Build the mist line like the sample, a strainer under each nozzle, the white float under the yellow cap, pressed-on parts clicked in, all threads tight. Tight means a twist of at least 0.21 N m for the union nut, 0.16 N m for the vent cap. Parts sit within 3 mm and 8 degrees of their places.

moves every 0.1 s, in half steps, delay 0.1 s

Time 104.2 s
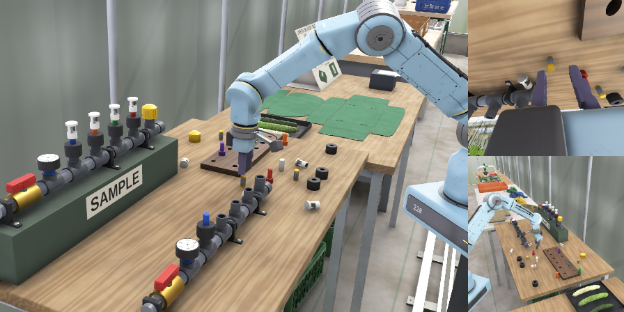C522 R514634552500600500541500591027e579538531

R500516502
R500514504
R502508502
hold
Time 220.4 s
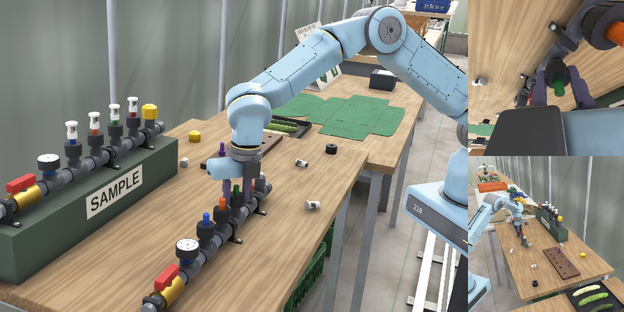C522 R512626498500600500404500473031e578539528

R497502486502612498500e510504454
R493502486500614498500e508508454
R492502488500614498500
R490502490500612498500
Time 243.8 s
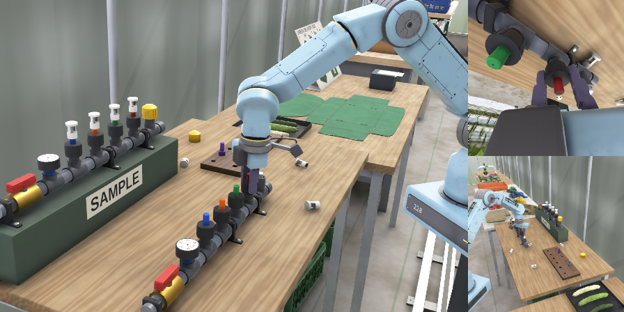C522 R516626509500600500474500596031e585533521

R486502505500608498500
R488502506500610498500
R490502510500608500500
R492502512500608500500
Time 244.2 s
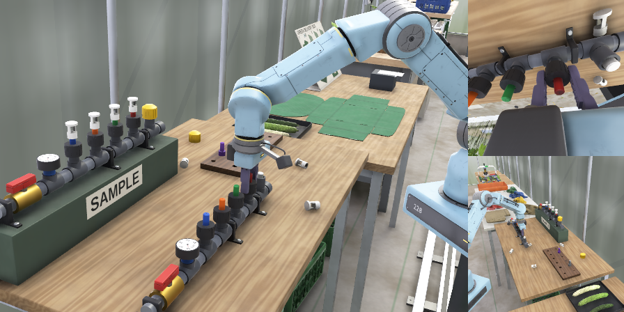C522 R513626509500600500553500585031e585536513

R495502514500608500500
R497502514500610500500
R499502514500610500500
R503502514500608500500
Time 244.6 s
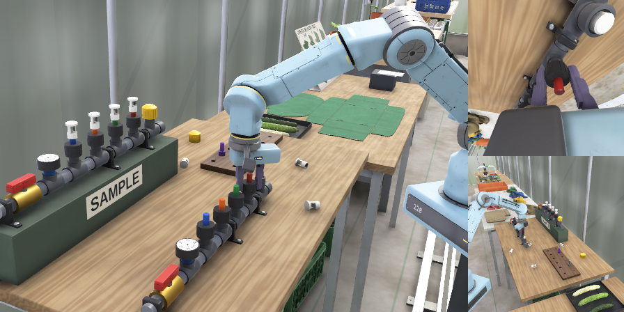C522 R511626512500600500598500518031e585540507

R505502514500608500500
R509502514500610500500
R510502512500608500500
R512502508500608500500e508526458
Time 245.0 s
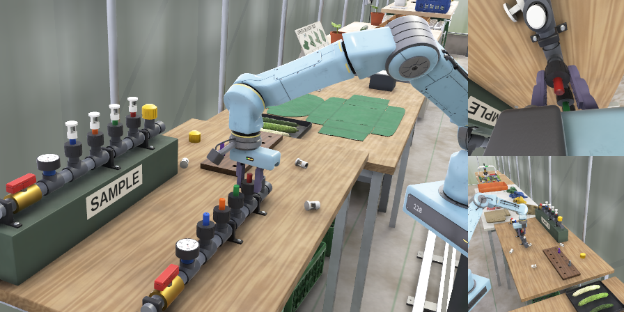C522 R512626515500600500579500439031e586544500

R512502506500608500500e510530456
R514502503500604500500e508530460
R512502502500592500500
R508502500500570500500
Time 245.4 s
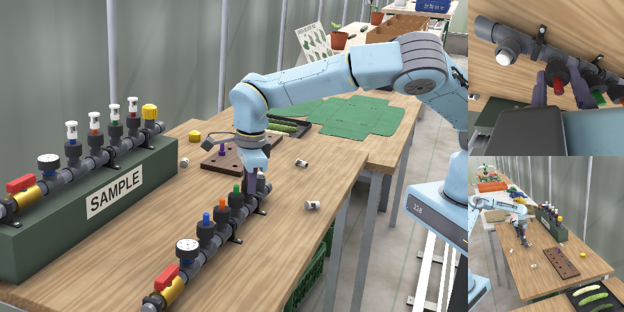C522 R515626517500600500510500400032e589549491

R504502498500538500500
hold
hold
R498502500500500500510
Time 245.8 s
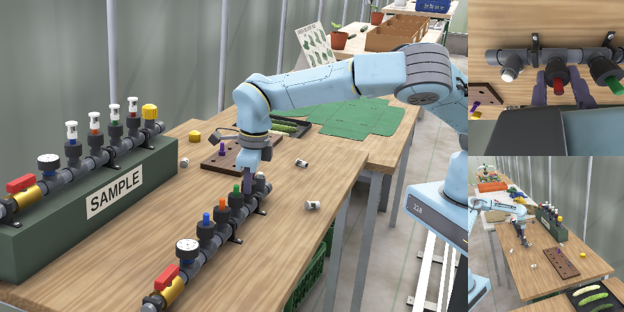C522 R516626516500600500477500403031e590552487

hold
hold
R500500498
R500500498500498500500
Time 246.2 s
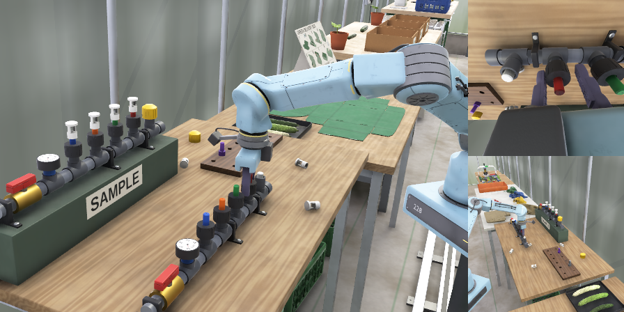C522 R516626517500600500476500403042e589552487

R498500502500476500500
R492500504498444500500
R486500505498418500500
R484500501500402500500
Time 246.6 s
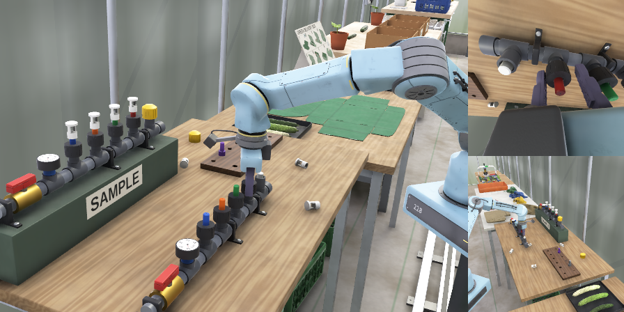C522 R515626517500600500504500400042e589550490

R484500495502392500500
R486500491500390500500
R488500488500392500500
R489498486500394500500
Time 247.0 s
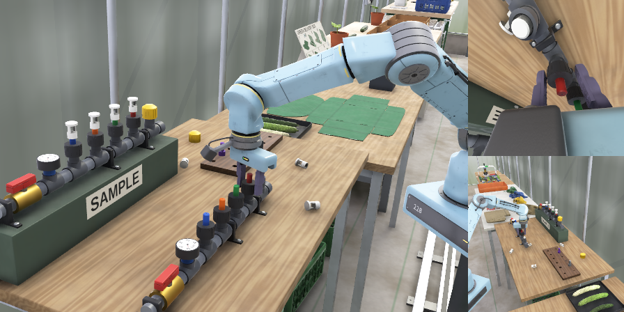C522 R512626516500600500576500435042e586545498

R493500482500392500500
R497500482500392500500
R501500484500394500500
R505500484500392500500
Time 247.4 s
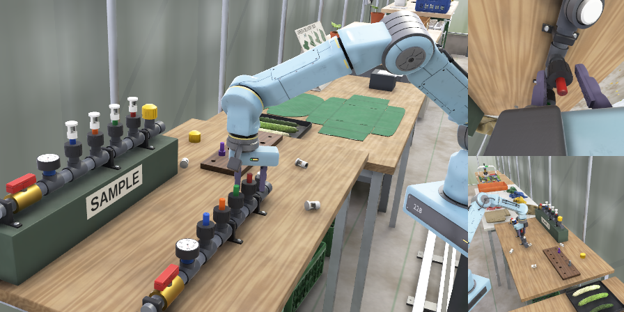C522 R510626512500600500599500512042e585541506

R509500484500392500500
R511500486500394500500
R514500489500392500500
R516500491500392500500
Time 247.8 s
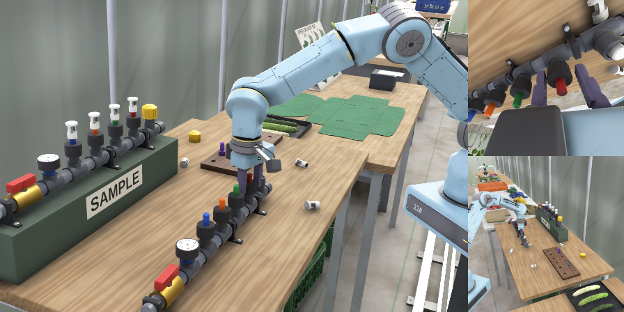C522 R512626509500600500559500581042e585537512

R518498495500392500500
R518500499500392500500
R516500503500394500500
R516500505500392500500
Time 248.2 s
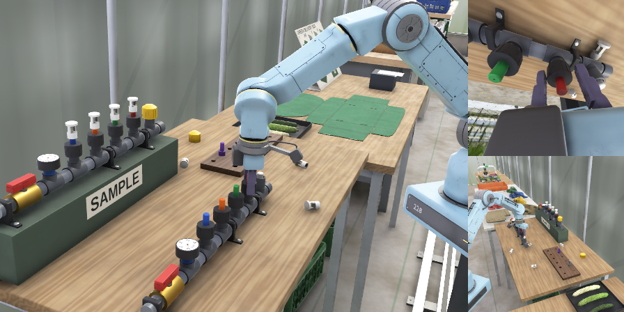C522 R516626508500600500480500598042e585533520

R514500509500392500500
R513500514500392500500
R511500516500392500500
R507500516500392500500
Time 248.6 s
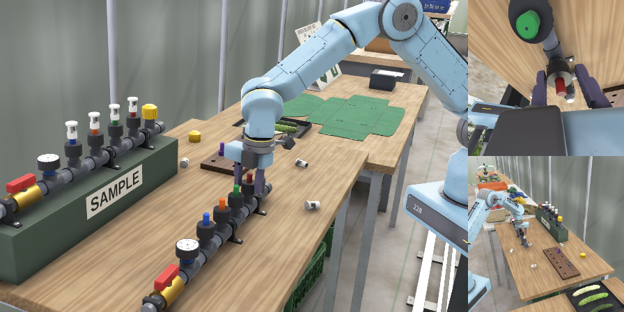C522 R519626511500600500409500542042e585530531

R503500518500392500500
R501500518500392500500
R497500518498392500500
R493500516498392500500
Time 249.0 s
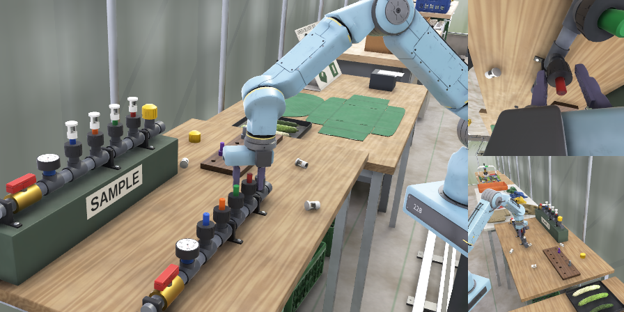C522 R520626514500600500404500471042e583531538

R489500514500394500500
R486500511500394500500
R486500509500404500500
R488502506500416500500
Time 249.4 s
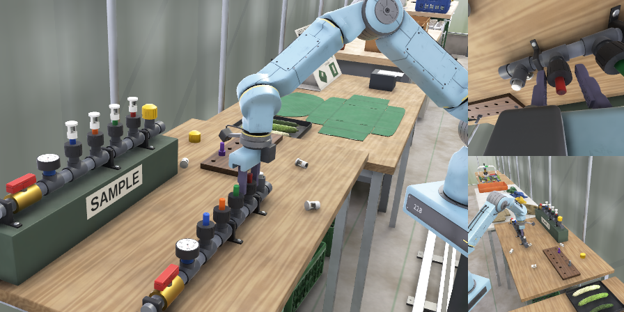C522 R517626517500600500462500407042e580534548

R490500502500442500500
R496500500500476500500
hold
hold
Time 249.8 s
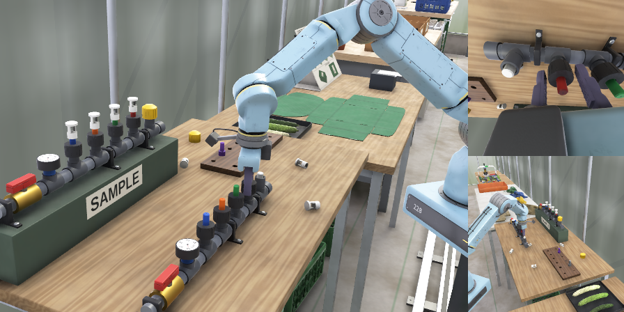C522 R516626517500600500487500401042e579536550

R500500500500500500485
hold
hold
hold
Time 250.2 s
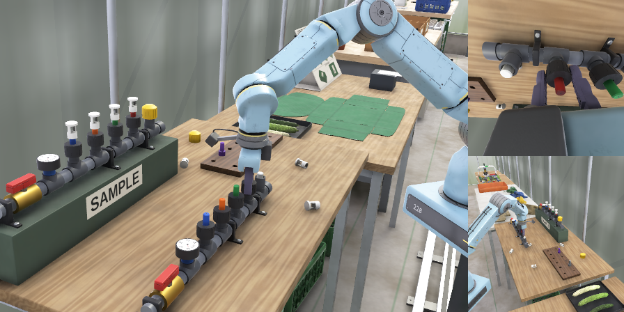C522 R516626516500600500488500401032e579536550

hold
hold
R500500506500502500492
R504500504500522500500
R508500498500554498500
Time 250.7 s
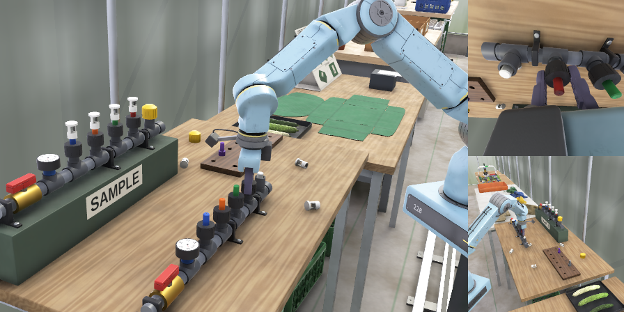C522 R516626516500600500485500401032e579535549

R510500496500582498500
R512500494500596500500
R510500492500602500500
R508500488500606500500
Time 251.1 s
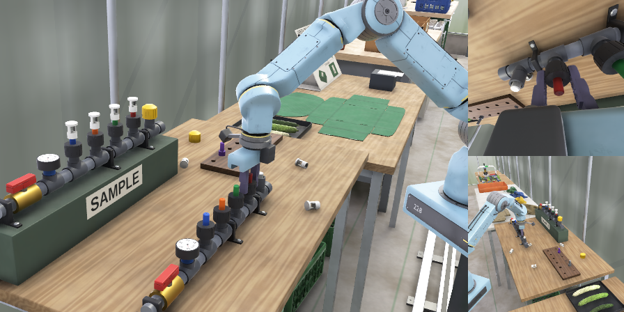C522 R518626516500600500437500422032e581533545

R506500488500608500500
R503500486500608500500
R499500486500610500500
R495500486500612500500
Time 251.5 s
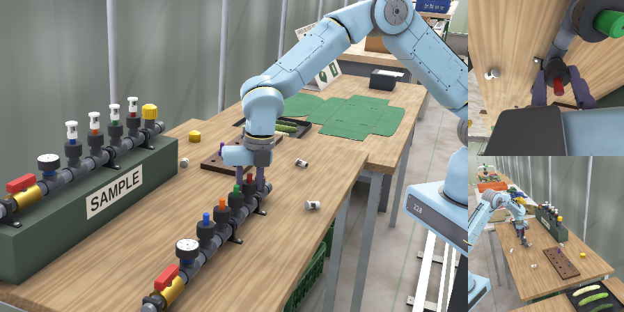C522 R519626513500600500400500492032e583531537

R493500486500612500500
R490500488500614500500e506506448
R488500490500612498500
R486500493500614498500
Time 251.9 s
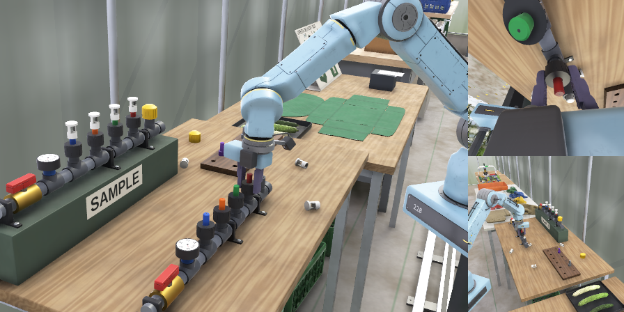C522 R518626510499600500429500571032e585531527

R486500497500614498500
R484500501500614498500
R484500503500614498500
R486500507500614500500
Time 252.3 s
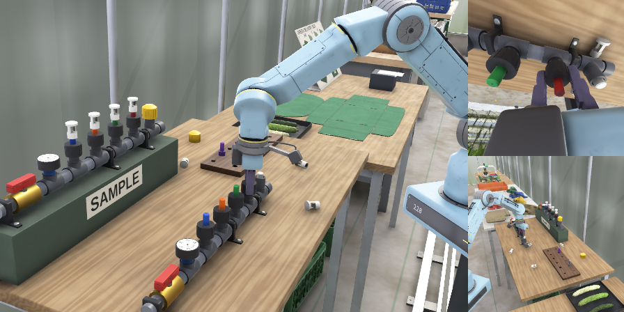C522 R515626509500600500508500600032e585534518

R488500508500614500500
R490500512500614498500
R493500514500614498500
R497500516500614498500
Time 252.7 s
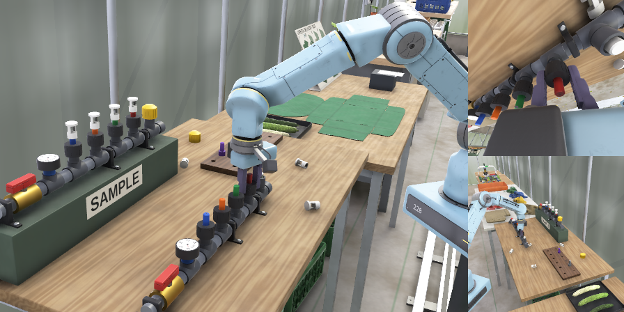C522 R512626511500600500587500549032e585539508

R499500516500612498500
R503500516500614498500
R507500516500614498500
R509500514500614498500
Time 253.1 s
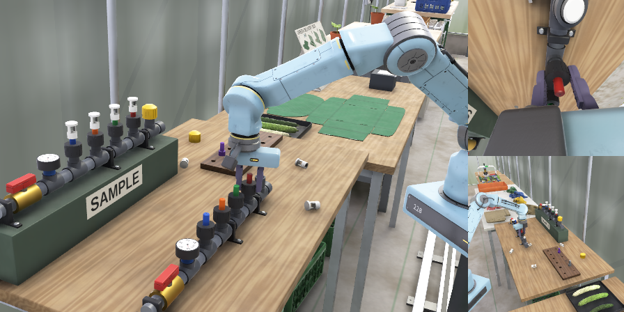C522 R511626513500600500597500475032e586542503

R512500512500612498500
R514500509500614498500
R514500505500608498500
R512500504500592498500
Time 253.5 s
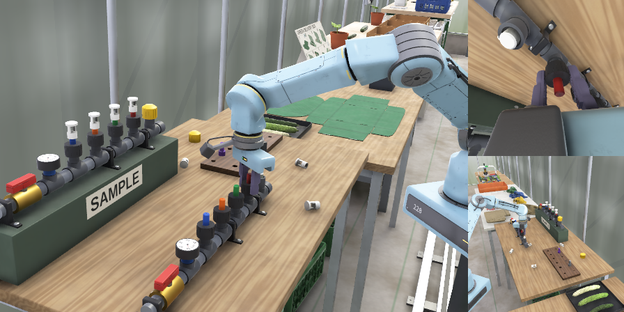C522 R513626516500600500543500410032e587546495

R510500500500574500500
R508500500500558500500
R506500498500540500500
R504500498500520500500
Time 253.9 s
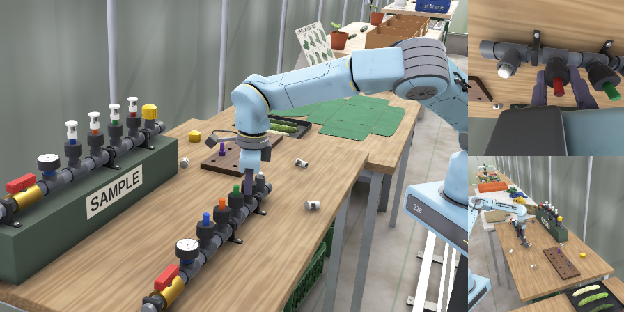C522 R516626517500600500486500401032e589551489

hold
R500500500498502500500
hold
hold
R500500498500500500510
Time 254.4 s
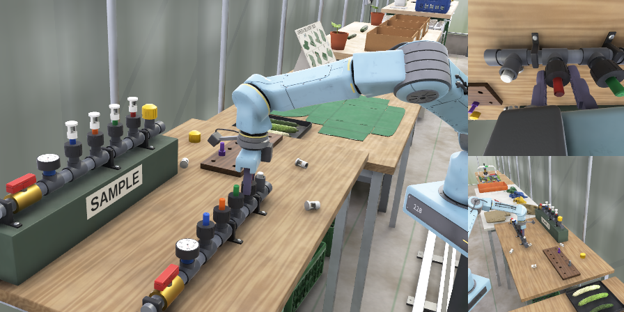C522 R516626517500600500477500403032e589552488

hold
hold
hold
R498500500498492500500
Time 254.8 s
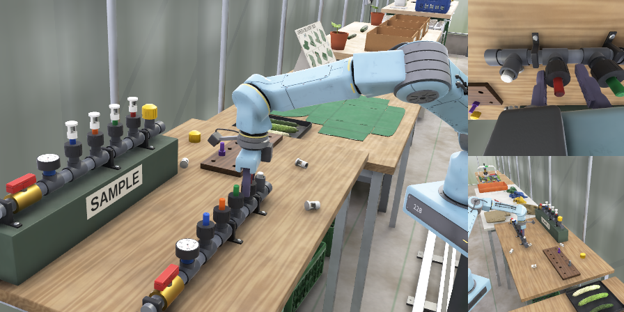C522 R516626517500600500477500403042e589552488

R496500504498466500500
R490500506500438500500
R486500503500416500500
R484500497500404500500
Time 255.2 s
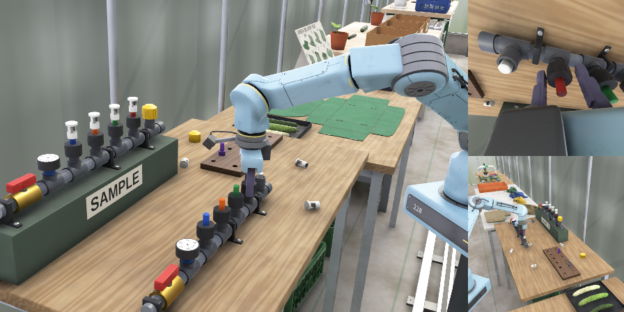C522 R515626517500600500510500401042e588549491

R486500493500402500500
R488500490500406500500e491488526
R492498490500418500500
R496498490500436500500
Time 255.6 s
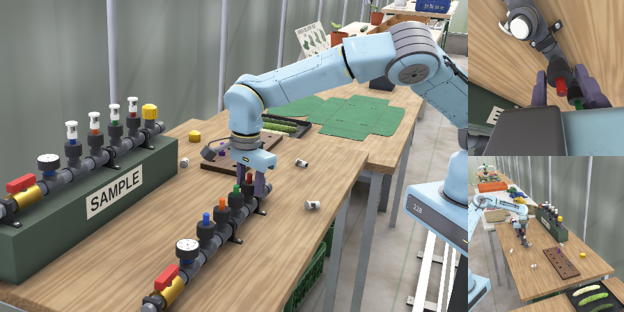C522 R512627516500600500574500432042e586545498

R500500494500466500500
hold
R500500500500500500500
hold
R500500500500500500485
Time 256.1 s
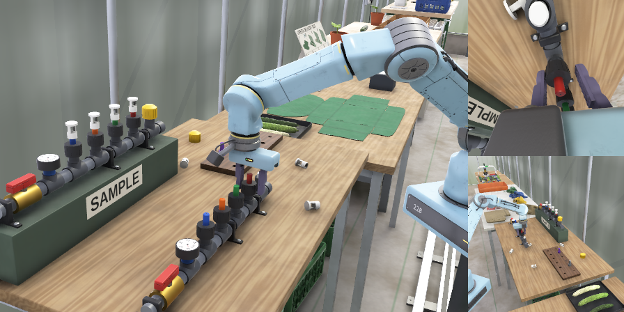C522 R511626515500600500587500450042e586544501

hold
hold
hold
hold
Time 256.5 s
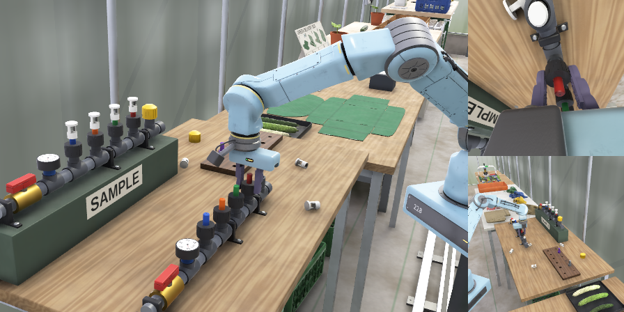C522 R512626514500600500587500450032e586544501

R498500502500500500492
R500500502500504500500
R502500502500514500500
R502500504500524500500
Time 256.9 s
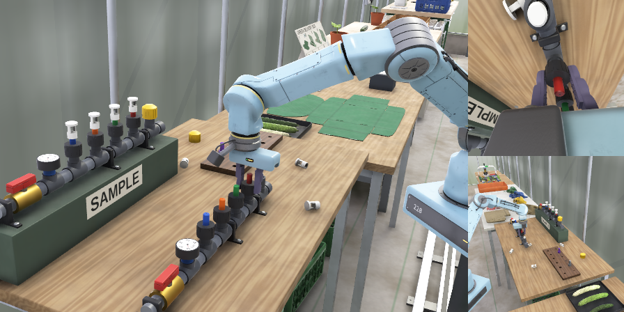C522 R512626514500600500586500449032e586544501

R504500504500526500500
R504500504500526500500
R502500502500522500500
R502500502500516500500
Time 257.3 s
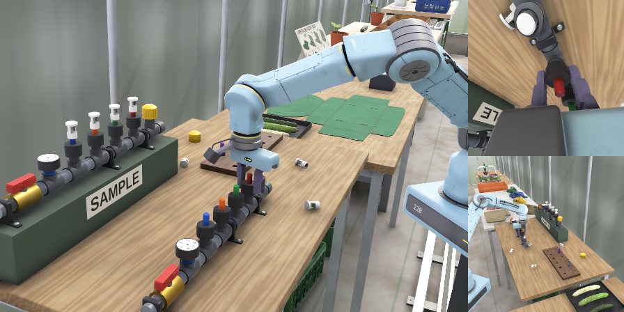C522 R512626515500600500576500435032e586544499

hold
R500500500
hold
hold
R500500500500508500500
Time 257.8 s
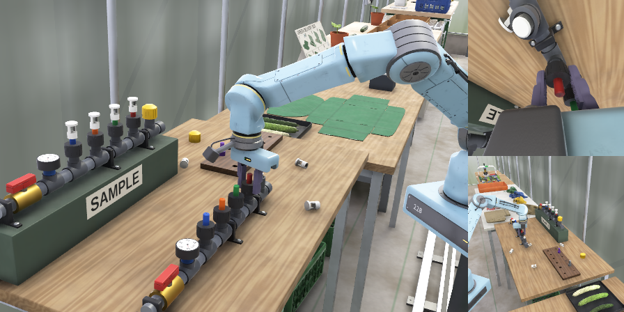C522 R512626515500600500573500432032e587544499

R502500500500514500500
R502500502500518500500
R502500502500518498500
R500500502500514498500
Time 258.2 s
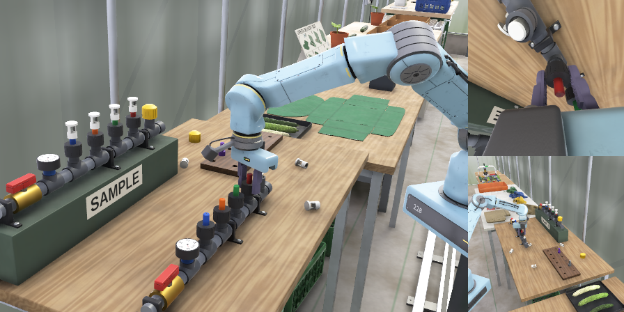C522 R513626516500600500565500424032e587545498

R500500502500510500500
hold
hold
hold
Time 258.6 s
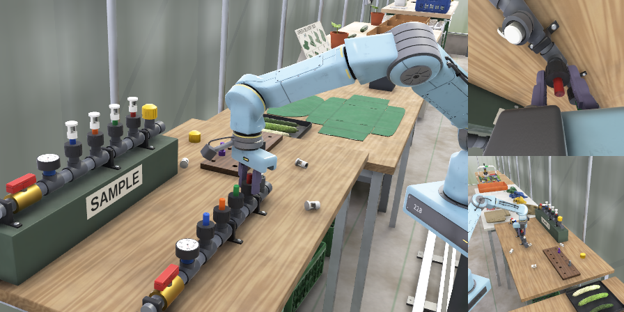C522 R513626516500600500562500422032e587545497

R500500500500510500500
R502500500500520500500
R502500502500524500500
R502500502500522500504
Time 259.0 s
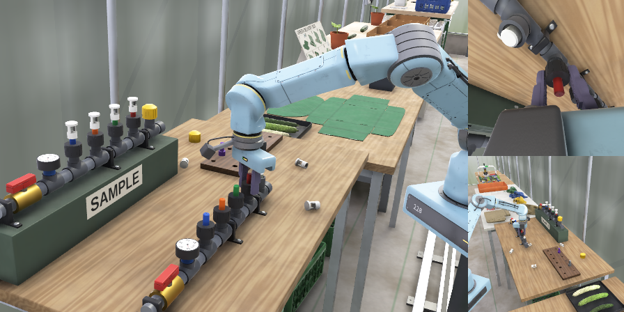C522 R513626516500600500553500415031e587546496

R502500502500520500500
R502500502500516500500
R502500500500510500500
R500500500500506500500
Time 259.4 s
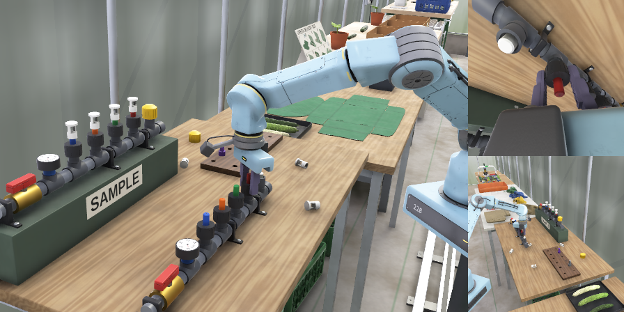C522 R514626516500600500546500411031e587546495

hold
hold
R500500500500504500517
hold
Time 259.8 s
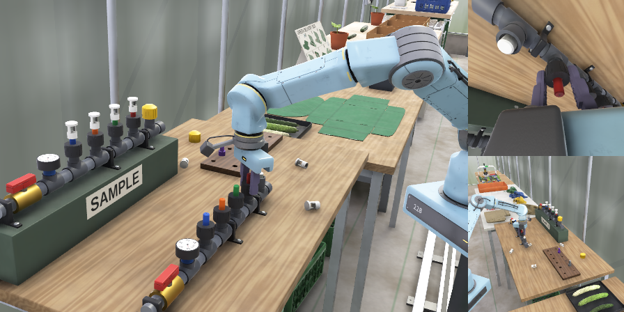C522 R514626516500600500545500411031e587547495

hold
hold
R500494500
R498484502
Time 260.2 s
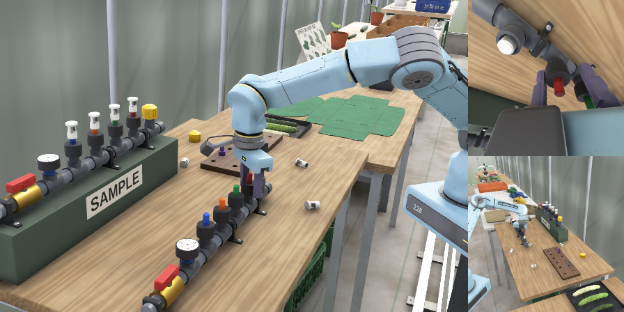C522 R514626516500600500543500410048e587547495

R498462502
R500436502
R497422516500500502500
R490426542500502506500
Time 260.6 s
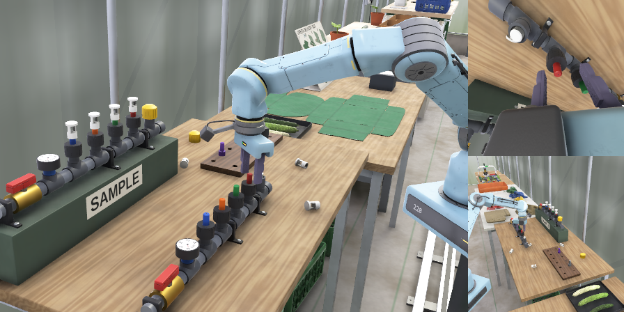C522 R513616517500600500543500410048e589543496

R481450575498506510500
R476482599497508516500
R472506611497510518500
R472514611497510518500
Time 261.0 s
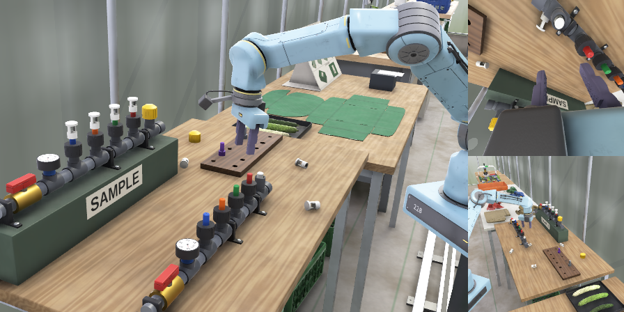C522 R509608535490600499539503408048e589537505

R474516611497510518500
R474516611497508518500
R474516611497508518500
R472516611497510518500
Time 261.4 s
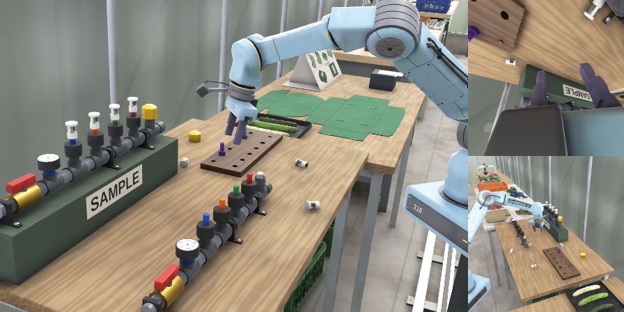C522 R503611559477597497532505405048e583537518

R472516611495510520500
R474516611495508520500
R474516613495508518500
R472516611495508518500
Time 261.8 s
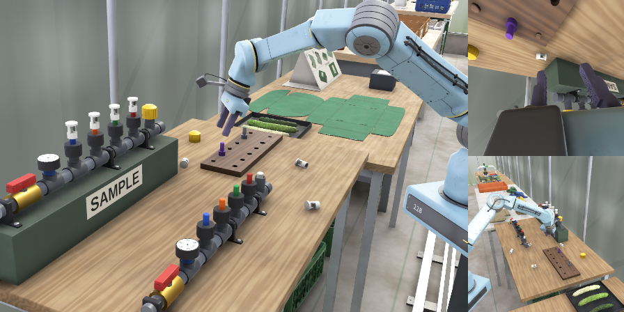C522 R497615587461592496523505403048e575541539

R472514611495508518500e477532581
R474514611495508518500e479538585
R474516611493508518500e485542591
R474518611493508520500
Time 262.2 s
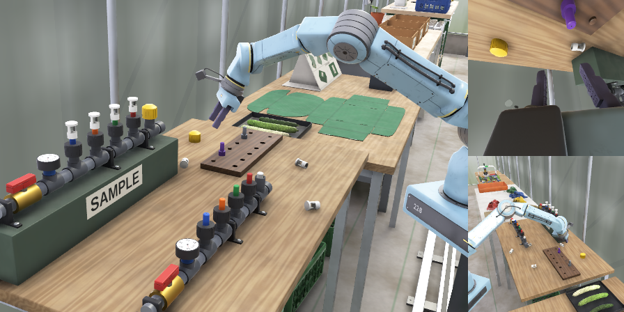C522 R492618609451587495517504402048e572547553

R474522607493508518500
R476532601493506516500
R479540583495504514500
R486546557496504510500
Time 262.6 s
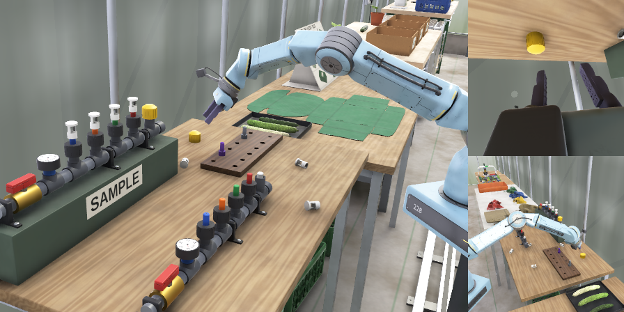C522 R486625634439579493511500401048e570563578

R491544530498502506500
R494534512
R498520502500500502500
hold
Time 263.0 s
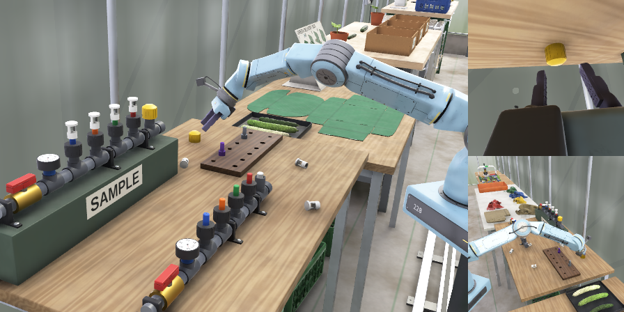C522 R485632638436577493510500401048e570569583

hold
hold
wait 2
R494508502
R486518503
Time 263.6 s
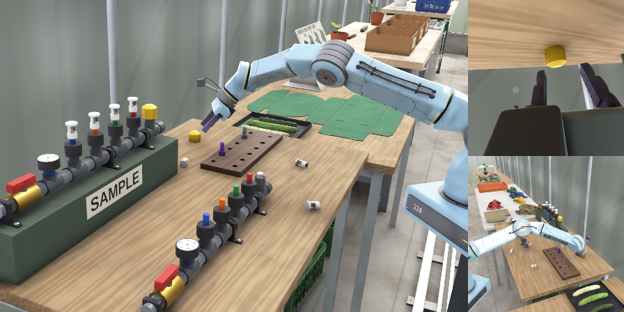C522 R485633638436577493510500401048e569569583

R476532501
R470534497
R476530497
R486518497
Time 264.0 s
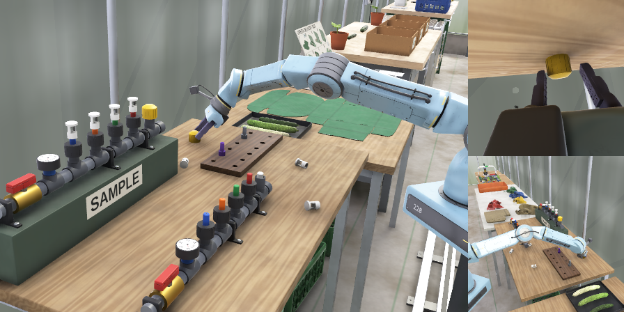C522 R480640638436577493510500401048e568577585

R494508498
hold
hold
hold
R500500500500500500482
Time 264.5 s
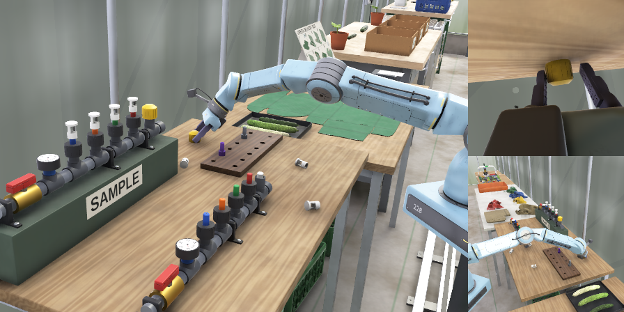C522 R478641638436577493510500401048e568581586

hold
hold
hold
hold
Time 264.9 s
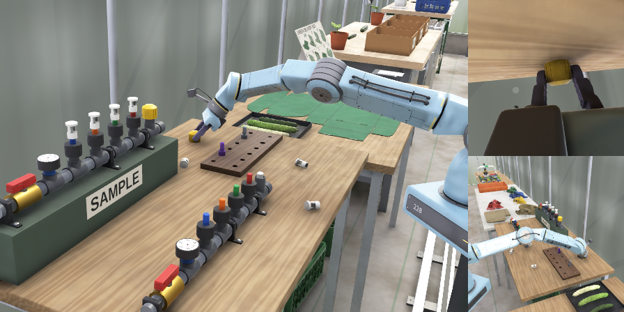C522 R478641638436577493510500401035e568581586

hold
R500498500500500500493
R500488500
R500472498502500498500
